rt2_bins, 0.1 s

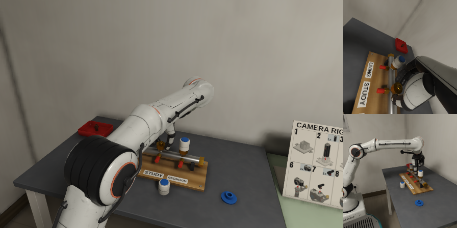R 676 -166 101, 2 -3 -100, 62 78 -1, 37, tips 21 37 177, 34 96 178, 9 96 178, -14 57 93, -30 56 84. Base. Camera -55 -201 595, 90 0 -44, 4 -100 8

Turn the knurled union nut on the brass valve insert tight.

0 128 128 128 127 128 151 186 128 130 128 128 127 128 128 126 128 128 128 128 128 128 129 128 128 128
